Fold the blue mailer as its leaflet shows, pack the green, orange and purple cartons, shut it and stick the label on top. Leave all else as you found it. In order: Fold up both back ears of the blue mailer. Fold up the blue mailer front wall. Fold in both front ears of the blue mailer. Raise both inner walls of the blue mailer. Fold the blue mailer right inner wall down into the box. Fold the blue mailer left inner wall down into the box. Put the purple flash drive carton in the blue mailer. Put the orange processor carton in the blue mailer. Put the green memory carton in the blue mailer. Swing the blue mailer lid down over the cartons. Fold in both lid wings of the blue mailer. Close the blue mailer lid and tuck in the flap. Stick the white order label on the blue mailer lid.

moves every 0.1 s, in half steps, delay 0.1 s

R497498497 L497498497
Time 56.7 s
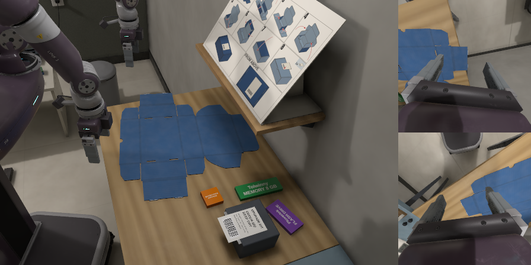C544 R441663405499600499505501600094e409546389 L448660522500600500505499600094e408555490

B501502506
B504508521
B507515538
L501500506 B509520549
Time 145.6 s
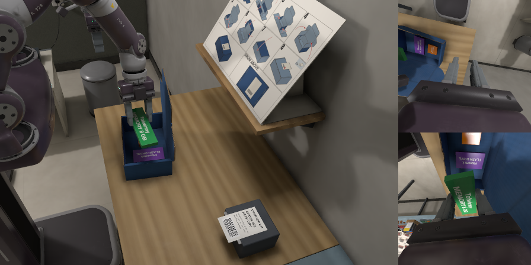C544 R465665436506595469593506537048e435554423 L427633492500600500465500594030e375533472

R499584573492530488500
R501574550495524489500
R499556527498514492500
R498530510500506496500
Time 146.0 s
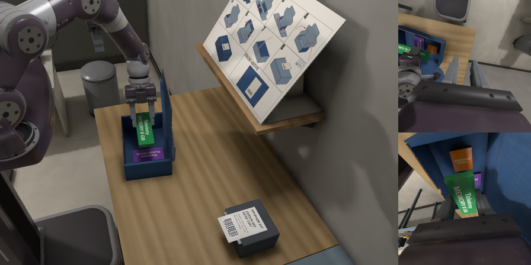C544 R465681448507593463598501520048e438571436 L427633492500600500465500594030e375533472

hold
hold
hold
hold
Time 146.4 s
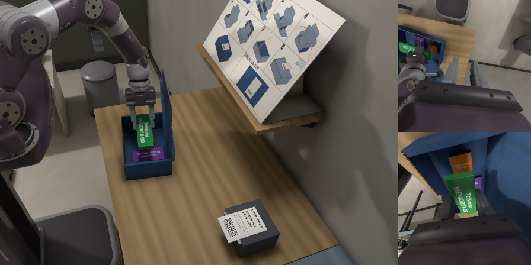C544 R465682448507593463598500520048e438572436 L427633492500600500465500594030e375533472

hold
hold
R501498497
hold
hold
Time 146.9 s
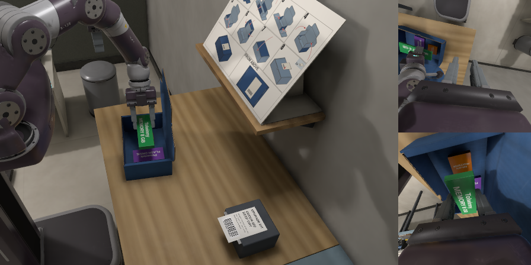C544 R466682448507593463598500520048e438572436 L427633492500600500465500594030e375533472

hold
R504514498
R509532500500502500500
R509546500
R504552500
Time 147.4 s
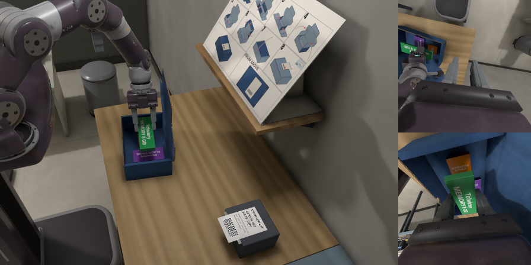C544 R467687448507593463598500519048e440578438 L427633492500600500465500594030e375533472

R502554499502498499500
R499552498
R499536498
R499522498
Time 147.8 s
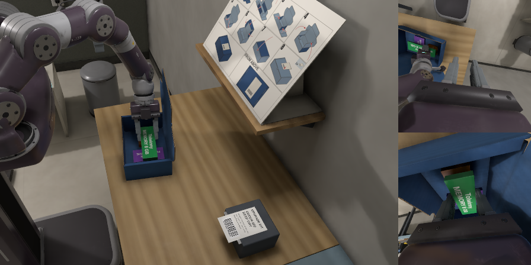C544 R468699448507593463598500519048e442587440 L427633492500600500465500594030e375533472

hold
hold
hold
R499498498
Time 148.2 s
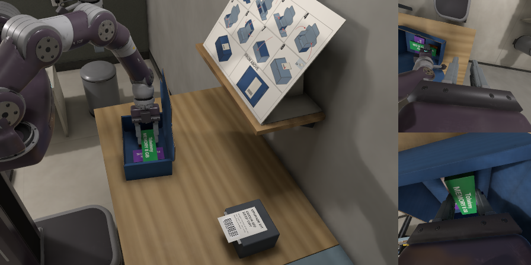C544 R468701448507593463598500519048e442588440 L427633492500600500465500594030e375533473

hold
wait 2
R499498498500500500514
hold
hold
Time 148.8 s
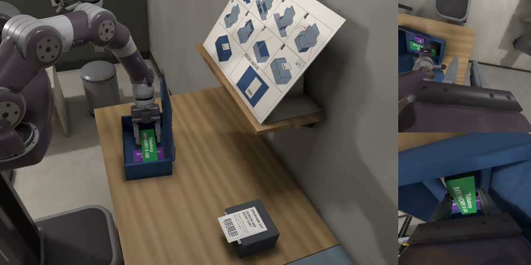C544 R468701448507593463598500519062e442588440 L427633492500600500465500594030e375533472

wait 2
R497484499
R497466499
R499440498
R498414496500496500500
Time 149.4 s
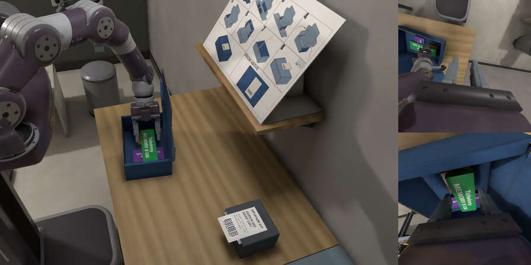C544 R468696449507593463598500520062e441581439 L427633492500600500465500594030e375533472

R494404483502472510500
R489404466506444523500
R485414452507430530500
R485418443507426530500
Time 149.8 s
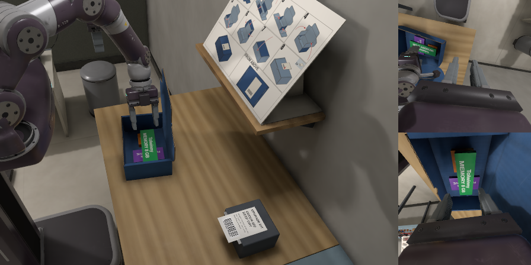C544 R466675444506595469588509547062e437561428 L427633492500600500465500594030e375533473

R488422435510426526500
R488424431511428524500
R487428429509432520500
R489430428510434517500
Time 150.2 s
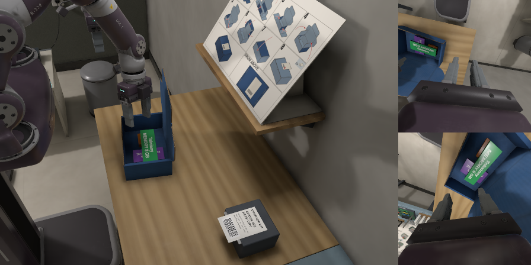C544 R463659431502598481548516586062e431544411 L427633492500600500465500594030e375533473

R490430425513434514500
R491430423514434511500
R491430423512436508500
R492434425511440506500
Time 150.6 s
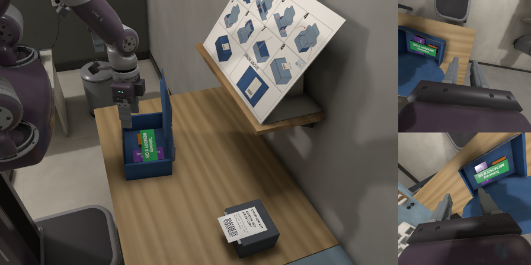C544 R462643415500600493499507600062e420533393 L427633492500600500465500594030e375533473

R494446439510452502500
R495462456506464499500e464482470
R498480477502480499500e486486489 Le503498501
R500492491
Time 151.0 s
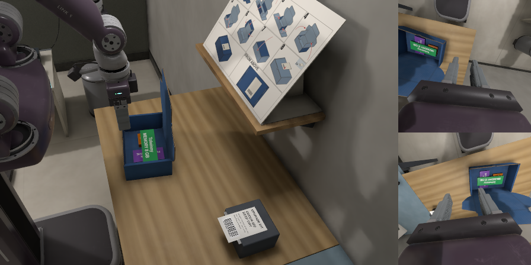C544 R460633403500600501467499594062e412528385 L427633491500600500465500594030e376533473

hold
hold
hold
B493501496
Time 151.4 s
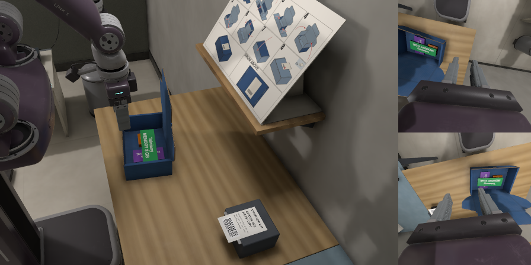C544 R460633403500600500466500594062e412528385 L427633492500600500465500594030e376533473

B480504487
B466507478
B455510471
B448511468
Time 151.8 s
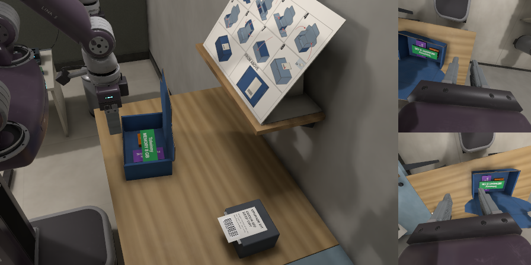C544 R450633397500600500470500595062e395528380 L420634487500600500470500595030e364533470

B449511468
B455509471
B466507478
B481504487
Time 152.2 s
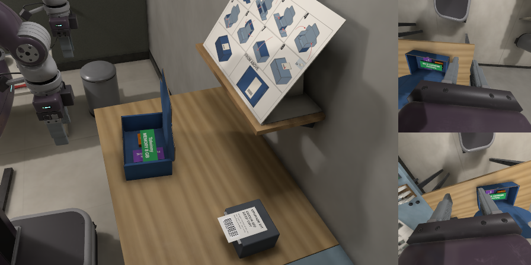C544 R424632387501600500479500598062e373528376 L403633479501600500478500598030e350533468

hold
hold
hold
hold
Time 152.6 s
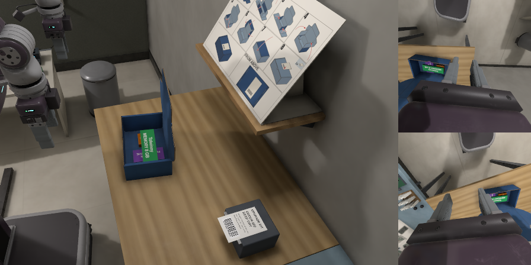C544 R422633386500600500481500598062e371528376 L403634479500600500480500598030e349533468

hold
hold
hold
hold
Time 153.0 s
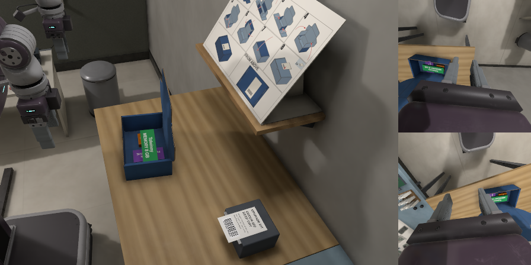C544 R421633386500600500481500598062e371528376 L402633479501600500480500598030e349533468

hold
R500510500e500510500 L500510500e500510500
R497524499e500526500 L497524499e500526500
R497534499e497538499 L497534499e497538499
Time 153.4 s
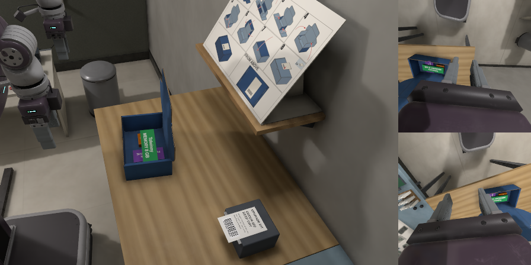C544 R422635386500600500481500598062e371531376 L402635479500600500480500598030e349536468

R500534500e497536499 L500534500e497536499
R500524500e500526500 L500524500e500526500
hold
hold
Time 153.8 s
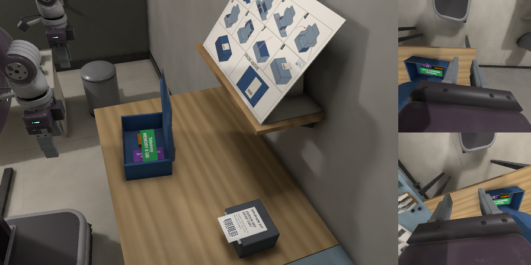C544 R422641386500600500481500598062e371537376 L402641479500600500480500598030e349541468

hold
hold
hold
R528494518503478483460 L529500506503518492540e515498504
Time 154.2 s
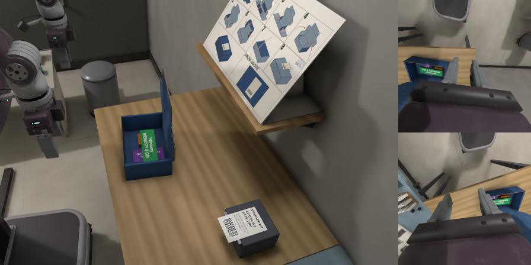C544 R422641386500600500481500598062e371536376 L402641479500600500480500598030e349541468

R560490539503454463460e496500502 L564502515505538482540e536492507
R585486560502436446460e496498506 L593508521510554473540
R596482575499424436477e502500510 L608514523514564469532
R585480569497434440500e503504505 L597512519516558473500e553506511
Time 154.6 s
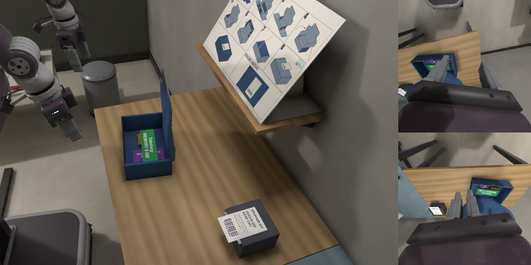C544 R439639397533594509442513580000e371536377 L420643482518598504517493598094e359542470

R568482557495450447500e508512507 L580508516518546476500
R558484550496456453500 L570508514517540479500
R543486546496464462500 L556506512514532483500
R530490532496476471500 L536504507509522487500
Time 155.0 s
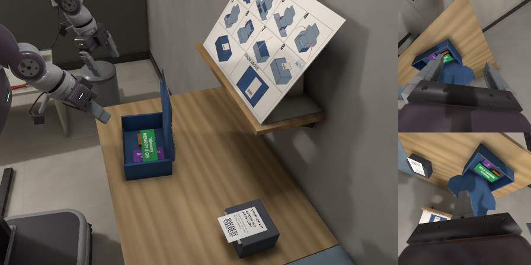C544 R452636409557579522426538556000e373540379 L436646486533594507544478587094e367544471

R519492518496486478500e490528498 L524502504508516490500e505502502
R516492515496490482500 L521502503507514492500e514504502
R516494517495490485500 L521504503508512494500
R518496516495490485500 L522502505508512494500
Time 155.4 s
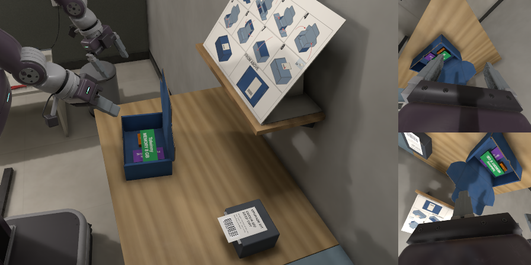C544 R457635413565571525427550548000e374544380 L442646487539592509552471580094e370545472

R518496516496490482500 L522504505506512495500
R516494517497488484500e517504508 L520502506506512493500
R515494517497488484500e521502508 L520500504506512493500
R516492517497490484500e522500510 L520502504508512494500e508504503
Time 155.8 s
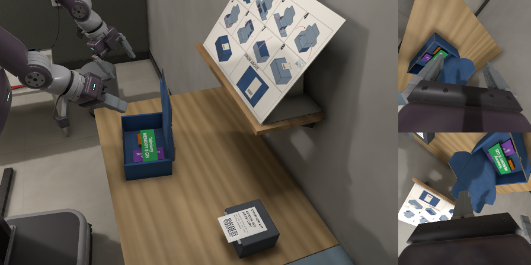C544 R461634417571564529430560540000e378545382 L447647488543590509558465573094e374547473

R528494522493486475500e533510514 L533506505511518491500
R558488546485474448500e563534531 L569512512525538482500
R584484563478468429500e586554544 L598518517536552477500
R584490558475474428500e587570546 L596520517538548478500e562540511
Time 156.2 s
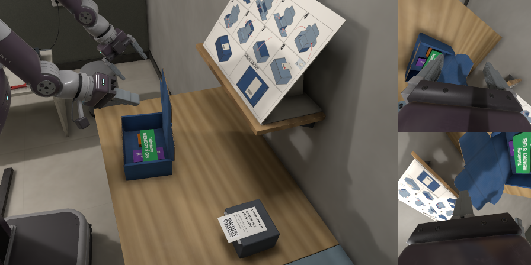C544 R473632426584540537450584521000e390551388 L461650490555582511569447549094e382553474

R575494547478484433500 L583516517536542479500e555534510
R562494535481490440500 L577514515538540478500
R551496525483494448500 L592516513544544475500
R540500515486498460500 L597520510543546474500
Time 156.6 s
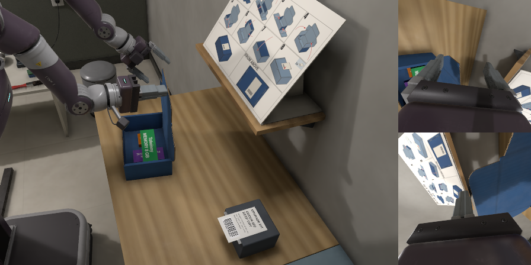C544 R489631434590508542490599503000e405567395 L481655494571569513569428507094e394563477

R522502505494500477500 L580518507533538476500
R504498500 L550510503520526482500
L520502500
R495496498500500500500 L502498499503504497500
